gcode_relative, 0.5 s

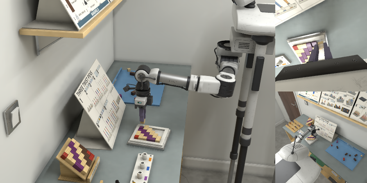R 630 391 930, -1 -1 -100, -9 -100 1, 18. Base. Camera 394 1886 1780, 16 -89 -43, -98 -18 1

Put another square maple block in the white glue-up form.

G91 G1 X-0.8 Y5.2 Z-1.1 A0.2 B0.1 C-0.7 S0.0
